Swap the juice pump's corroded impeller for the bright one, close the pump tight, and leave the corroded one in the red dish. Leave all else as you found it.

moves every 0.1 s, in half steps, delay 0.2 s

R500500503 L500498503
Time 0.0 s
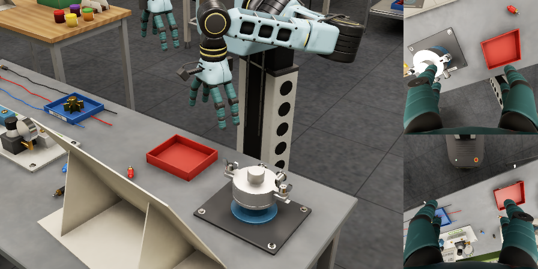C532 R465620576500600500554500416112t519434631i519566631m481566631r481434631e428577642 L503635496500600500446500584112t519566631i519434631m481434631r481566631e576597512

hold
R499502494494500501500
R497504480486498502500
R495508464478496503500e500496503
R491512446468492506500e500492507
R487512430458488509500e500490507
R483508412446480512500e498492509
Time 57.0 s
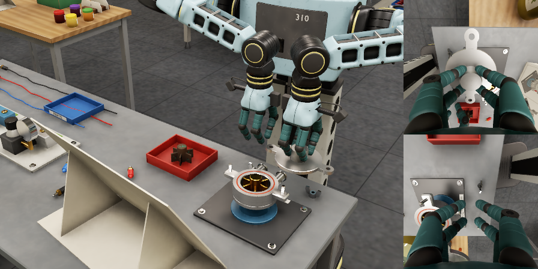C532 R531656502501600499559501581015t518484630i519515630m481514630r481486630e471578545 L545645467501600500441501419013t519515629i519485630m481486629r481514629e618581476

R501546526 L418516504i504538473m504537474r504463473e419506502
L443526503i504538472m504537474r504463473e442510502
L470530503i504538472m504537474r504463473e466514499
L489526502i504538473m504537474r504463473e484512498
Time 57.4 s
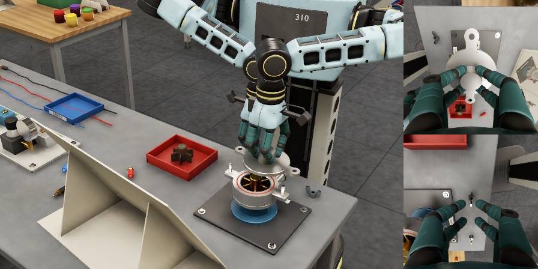C532 R531667508500600500559500581016t518484631i519516631m481516631r481484631e471580544 L531646467501600500441501420013t519515629i519485630m481486629r481514629e606581475

L498516503i504538473m504537474r504463473
Li504538473m504537474r504463473
Li504538472m504537474r504463473
L500496503i504538472m504537474r504463473
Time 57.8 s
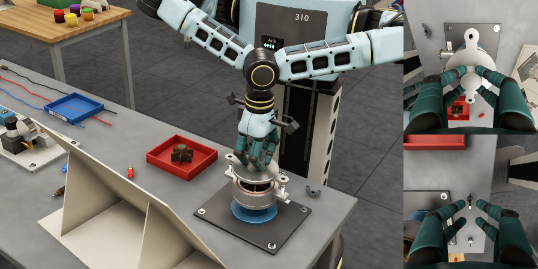C532 R531668509501600500559500581017t518483631i519517631m481516631r481484631e471581544 L527651467500600500441500420013t519515629i519485630m481486629r481514629e602583475

Li504538472m504537474r504463473
Li504538473m504537474r504463473
Li504538473m504537474r504463473
Li504538473m504537474r504463473
R502500501 Li504538472m504537474r504463473
Li504538472m504537474r504463473
Li504538472m504537474r504463473
Li504538473m504537474r504463473
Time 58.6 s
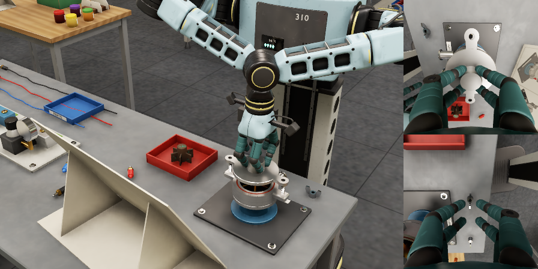C532 R531668509501600500559500581017t518483631i519517631m481516631r481484631e471581544 L527652467500600500441500419013t519515629i519485630m481486629r481514629e602583475

Li504538473m504537474r504463473
Li504538473m504537474r504463473
Li504538472m504537474r504463473
Li504538472m504537474r504463473
L500496503i504538472m504537474r504463473
L503498502i504538473m504537474r504463473
L503502502i504538473m504537474r504463473
L503506502500498500500i504538473m504537474r504463473
L502510504i504538472m504537474r504463473
L502512504i504538472m504537474r504463473
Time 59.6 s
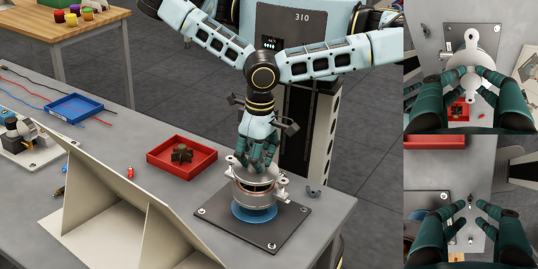C532 R531668509501600500559500581017t518483631i519517631m481516631r481484631e471581543 L527652467500600500441500419013t519515629i519485630m481486629r481514629e602583475

L502516504i504538473m504537474r504463473
L500518503i504538473m504537474r504463473
L500520503i504538473m504537474r504463473
L500518503i504538472m504537474r504463473
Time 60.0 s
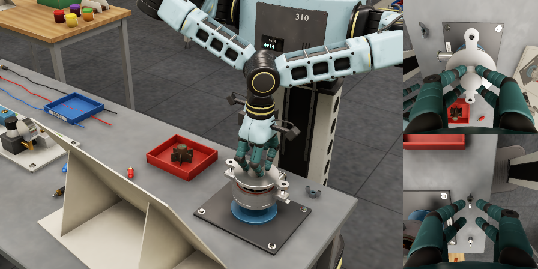C532 R531668509501600500559500581017t518483631i519517631m481516631r481484631e471581543 L527655467500600500441500419013t519515629i519485630m481486629r481514629e602584475

L500516503i504538472m504537474r504463473
L500510503i504538473m504537474r504463473
Li504538473m504537474r504463473
Li504538472m504537473r504463473
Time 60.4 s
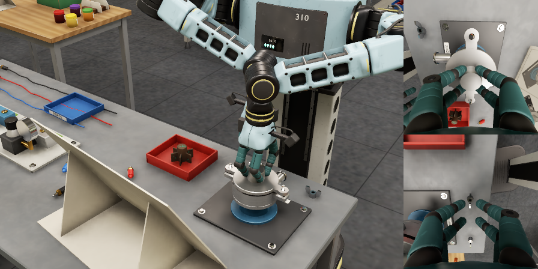C532 R531668509501600500559500581017t518483631i519517631m481516631r481484631e471581543 L527659467500600500441500419013t519515629i519485630m481486629r481514629e601586474

Li504538472m504537473r504463473
R500498500 Li504538473m504537474r504463473
Li504538473m504537474r504463473
L500502503t499482492i502532480m502531481r502469480
Lt499493497i502513494m502513494r502487494
L500504503t500501500i500499500m500499500r500501500
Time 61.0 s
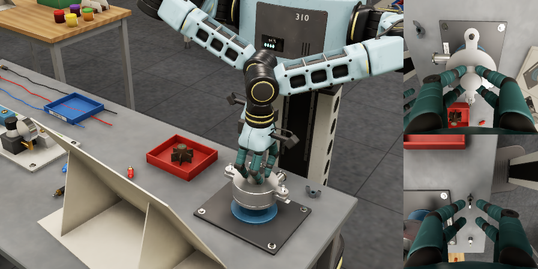C532 R531668508501600500559500581017t518483631i519517631m481516631r481484631e471581543 L527660467500600500441500419013t519515629i519485630m481486629r481514629e601586474

Lt500503500i500497500m500497500r500503500
Lt500504500i500496500m500495500r500504500
L500496503t500508501i500492501m500491501r500508501
L502486501t500509501i500490501m500490501r500509501
L506464505m500493501r500508501
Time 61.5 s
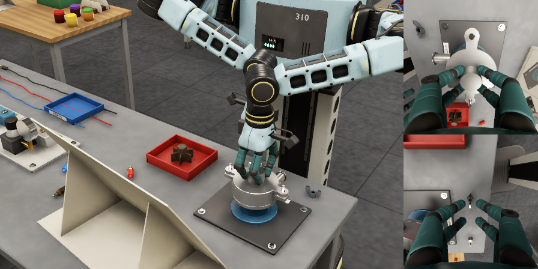C532 R531668508501600500559500581017t518483631i519517631m481516631r481484631e471581543 L527660467500600500441500419020t519518630i519482630m481482630r481518630e601587474

L514448508t500497501i500503501m500503501r500498501
L540444520t500494501i500504501m500504501r500496501
L569452531
L604472545500502500500t500495500i500505500m500505500r500495500
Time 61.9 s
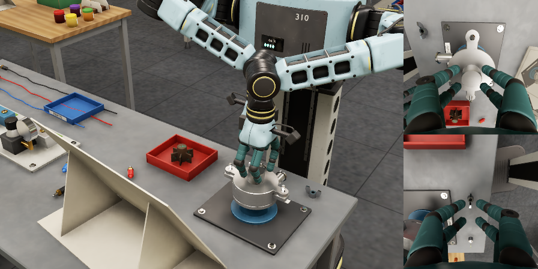C532 R531668508501600500559500581017t518483631i519517631m481516631r481484631e471581543 L528655468500600500441500419033t519524631i519476631m481476631r481524631e604584475

L625490553t500497499i500505499m500504499r500496499e620486512
L633510556t500489496i500518494m500517494r500483494e624500517
L628528555t500496499i500506498m500505498r500495498
L606558549t500491497i500514495m500514495r500486495
